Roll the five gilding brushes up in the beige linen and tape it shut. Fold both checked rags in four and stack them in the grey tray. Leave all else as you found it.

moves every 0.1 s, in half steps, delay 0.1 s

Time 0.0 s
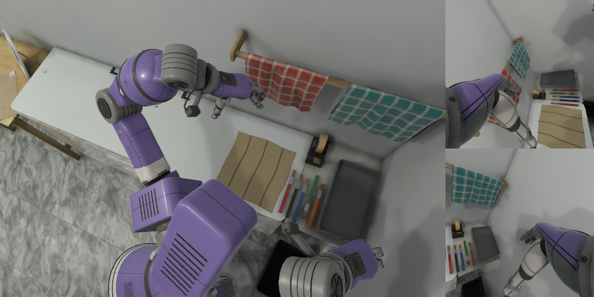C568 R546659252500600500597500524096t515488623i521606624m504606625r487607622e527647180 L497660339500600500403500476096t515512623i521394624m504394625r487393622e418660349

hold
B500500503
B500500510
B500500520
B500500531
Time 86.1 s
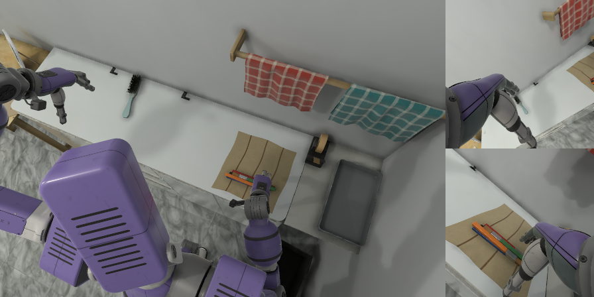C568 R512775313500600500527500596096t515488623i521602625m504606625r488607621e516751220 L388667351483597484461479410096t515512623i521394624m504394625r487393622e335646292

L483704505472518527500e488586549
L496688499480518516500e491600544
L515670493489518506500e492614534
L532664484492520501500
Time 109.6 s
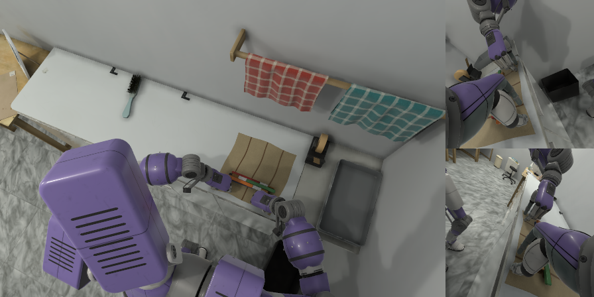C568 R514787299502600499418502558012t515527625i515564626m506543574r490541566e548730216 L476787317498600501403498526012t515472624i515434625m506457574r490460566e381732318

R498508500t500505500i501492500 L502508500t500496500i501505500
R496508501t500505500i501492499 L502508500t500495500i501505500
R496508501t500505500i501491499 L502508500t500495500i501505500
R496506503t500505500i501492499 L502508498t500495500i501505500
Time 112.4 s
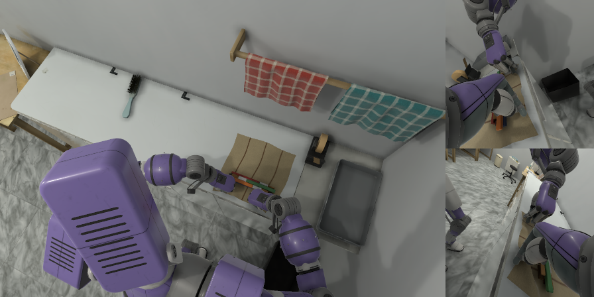C568 R511788300503600498418503558000t507556620i520535619m506548568r490543556e547731218 L479788317497600501403497526000t507445620i520467618m506453567r490458558e385733318

Rm500499498 Lt508511505i497482508m500502499r500500499
Lt508512505m500504501r500501503
Lt508510504m500504503r500502506
Lt512467482i506528480m500502499r500500502
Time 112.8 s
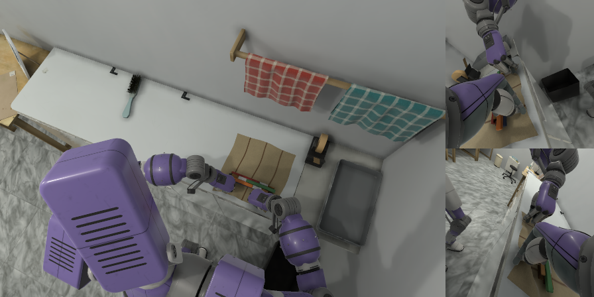C568 R511788300503600498418503558000t507556620i520534618m506548568r490543556e547731218 L479788317497600501403497526000t507450622i518459622m506454568r490458558e385733318

Lm500500497r500499498
Ri504483486
Li505520485m500500498r500499497
Li504518486r500499498
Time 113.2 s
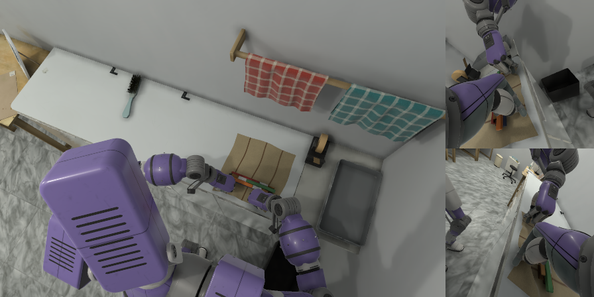C568 R511788300502600498418503558000t507556619i520530616m506549568r490543556e547731218 L479788317497600501403497526000t507445620i520467618m506453567r490458558e385733318

Ri504484487 Lt512472484m500501498r500499498
Lt508512504i497483507m500503500r500501502
Lm501505502r500502505
Lt511482489i503512492m501504503r500502506
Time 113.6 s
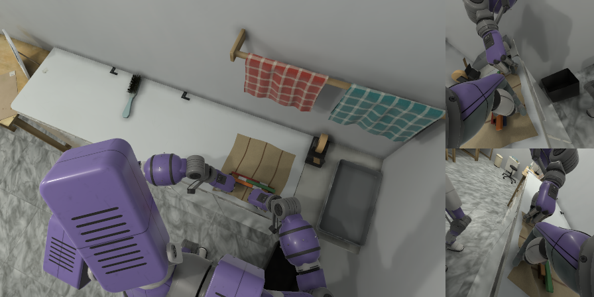C568 R511788300502600498418503558000t507557619i521530616m506549568r490543556e547731218 L479788317497600501403497526000t508450621i519460621m506455568r490458559e385733318

Lt512468483i506526481m500501499r500500501
Li505524483m500500497r500499497
Lm500500497r500499497
Li504518486m500500497r500499497
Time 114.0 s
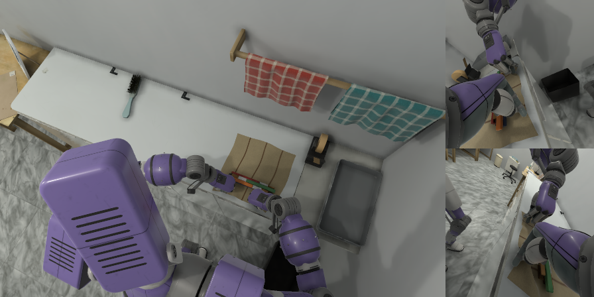C568 R511788300502600498418503558000t507557619i521530616m506549568r490543556e547731218 L479788317497600501403497526000t507446620i520467618m506454568r490458559e385733318

Lt508511504i497483507m500501499r500500499
Li497483508m500503501r500501503
Lt512475484i504519486
Lt512468483i506526482m500502499r500500501
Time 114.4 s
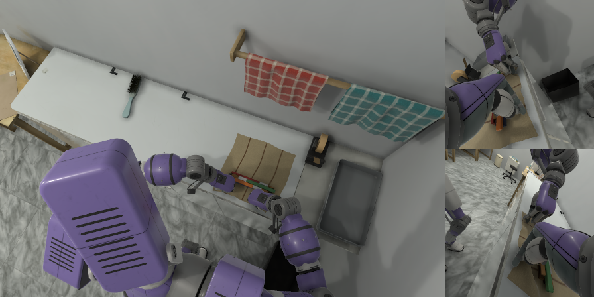C568 R511788300502600498418503558000t507557619i521530616m506549568r490543556e547731218 L479788317497600501403497526000t508449621i519460621m506455568r490459560e385733318

Lt511469484m500500497r500499497
Lt511473486i505519486m500500497r500499497
Lt512472484i504518486m500500498r500499497
Lt508511504i497482508m500502499r500500501
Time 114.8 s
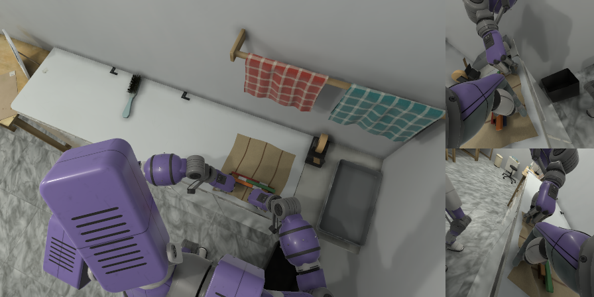C568 R511788300502600498418503558000t507557619i521530616m506549568r490543556e547731218 L479788317497600501403497526000t507446620i520467618m506452567r490458557e385733318

Lm500504502r500501504
Ri504485488 Lm500504504r500502506
Lt512467482i506528479m500502500r500501501
Lm501500497r500499497
